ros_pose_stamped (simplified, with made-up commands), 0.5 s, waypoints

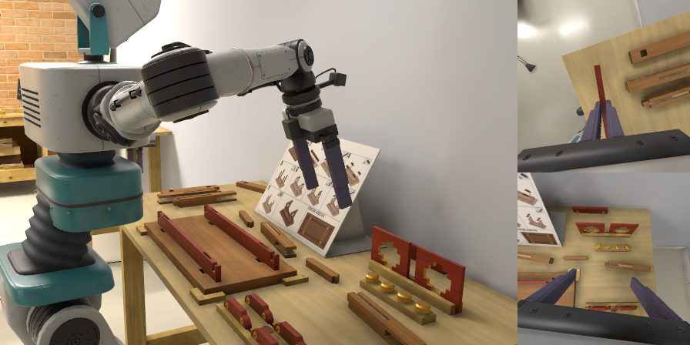R 366 -441 238, 30 -8 -95, -26 -97 0, 128. L 305 403 83, 0 1 -100, 96 -30 0, 11. Base. Camera -282 -1159 494, 55 80 -22, 83 -56 1
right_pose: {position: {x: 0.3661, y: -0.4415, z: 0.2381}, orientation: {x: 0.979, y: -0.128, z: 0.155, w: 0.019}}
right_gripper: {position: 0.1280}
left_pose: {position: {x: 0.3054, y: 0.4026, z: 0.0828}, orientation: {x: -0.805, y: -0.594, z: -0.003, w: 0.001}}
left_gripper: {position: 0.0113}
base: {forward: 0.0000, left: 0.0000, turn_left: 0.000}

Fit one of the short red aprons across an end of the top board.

right_pose: {position: {x: 0.3662, y: -0.4415, z: 0.2380}, orientation: {x: 0.979, y: -0.128, z: 0.155, w: 0.019}}
left_pose: {position: {x: 0.3208, y: 0.2865, z: 0.1101}, orientation: {x: -0.941, y: -0.339, z: -0.001, w: 0.003}}
left_gripper: {position: 0.0000}
